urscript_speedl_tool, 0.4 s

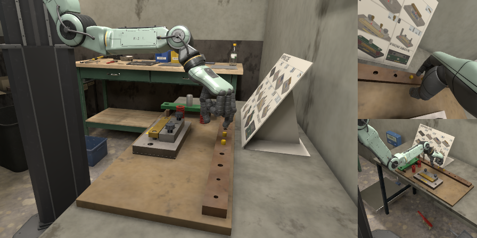R 116 235 672, 1 100 -2, 77 -2 -63, 26, tips 19 25 149, 20 89 150, 8 52 90, -13 49 80. Base. Camera 321, 0 33 94, 100 -2 0

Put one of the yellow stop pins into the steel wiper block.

speedl(in_tool([0.019, 0.064, 0.020, -0.02, 0.00, -0.23]), a=5)
rq_move(229)
set_thumb([0.001, 0.010, -0.001])
set_index([0.002, -0.014, -0.001])
set_middle([0.000, 0.000, -0.003])
set_ring([0.000, 0.000, 0.000])
set_base([0.000, 0.000, 0.000])
